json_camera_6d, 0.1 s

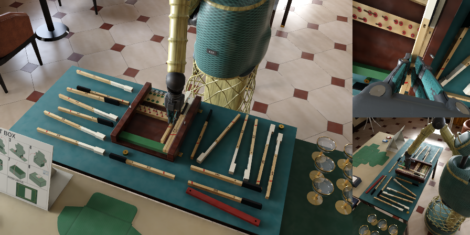R -14 5 1547, -5 71 70, 93 28 -22, 11. Base. Camera 2050, 2 -68 -73
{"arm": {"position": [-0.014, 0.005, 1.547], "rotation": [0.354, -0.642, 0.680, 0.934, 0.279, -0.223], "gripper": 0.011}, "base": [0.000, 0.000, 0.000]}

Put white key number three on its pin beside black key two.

{"arm": {"position": [-0.014, 0.006, 1.547], "rotation": [0.355, -0.641, 0.680, 0.934, 0.276, -0.226], "gripper": 0.000}, "base": [0.000, 0.000, 0.000]}
